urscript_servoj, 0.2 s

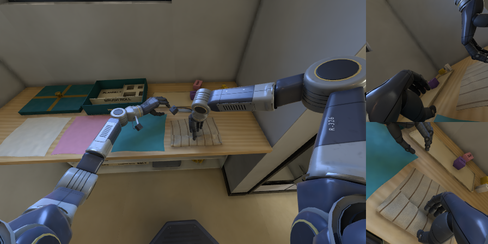R joints 21 103 -117 87 87 -56 67, 513 -75 885, -32 -1 -95, 95 2 -32, 47, tips 15 17 124, 21 79 126, 4 79 125, -13 77 122, -28 79 109. L joints 26 48 -49 49 117 -48 -87, 678 66 897, 39 -59 -71, -40 58 -71, 36, tips 15 -21 124, 21 -73 125, 4 -73 125, -13 -73 121, -28 -75 109. Torso joints 556. Base. Camera 113 -4 1416, 67 -4 -74, -5 -100 0
servoj([0.3680, 1.7944, -2.0408, 1.5101, 1.5178, -0.9759, 1.1673]) # right
rq_move(129) # right
set_thumb([0.015, 0.017, 0.124]) # right
set_index([0.021, 0.079, 0.126]) # right
set_middle([0.004, 0.079, 0.125]) # right
set_ring([-0.013, 0.077, 0.122]) # right
set_little([-0.028, 0.079, 0.109]) # right
servoj([0.4562, 0.8421, -0.8506, 0.8574, 2.0401, -0.8291, -1.5246]) # left
rq_move(159) # left
set_thumb([0.015, -0.021, 0.124]) # left
set_index([0.021, -0.073, 0.125]) # left
set_middle([0.004, -0.073, 0.125]) # left
set_ring([-0.013, -0.073, 0.121]) # left
set_little([-0.028, -0.075, 0.109]) # left
set_torso([0.556])
set_base([0.000, 0.000, 0.0000])

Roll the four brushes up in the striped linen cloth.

servoj([0.3789, 1.8048, -2.0387, 1.5106, 1.4951, -0.9618, 1.1624]) # right
rq_move(139) # right
set_thumb([0.015, 0.018, 0.124]) # right
set_index([0.021, 0.078, 0.125]) # right
set_middle([0.004, 0.078, 0.125]) # right
set_ring([-0.012, 0.078, 0.122]) # right
servoj([0.5558, 0.8410, -1.0228, 1.0721, 1.8356, -0.6384, -1.2045]) # left
rq_move(151) # left
set_thumb([0.015, -0.020, 0.124]) # left
set_index([0.021, -0.074, 0.125]) # left
set_middle([0.004, -0.074, 0.125]) # left
set_ring([-0.013, -0.075, 0.121]) # left
set_little([-0.028, -0.077, 0.109]) # left
